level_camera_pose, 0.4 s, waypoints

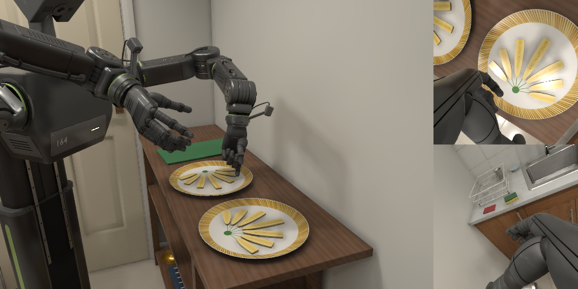R -60 173 620, 89 43 17, 6 25 -97, 81, tips 13 -10 103, 18 89 104, 3 90 105, -11 90 102, -24 88 86. L 46 371 855, -7 63 -77, 9 -76 -64, 39, tips 13 -4 97, 13 -75 97, 5 -37 62, -8 -34 55, -18 -34 49. Base. Camera 1379, -1 33 94, 100 3 0
R485543405589543517506525403081t500500500i500500500m500500500r500500500l500500500 L512593464493563423509424436039t500500500i500500500m500500500r500500500l500500500 B500500500

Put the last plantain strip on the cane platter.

L511591464493562422513423438039m500500499l501501501
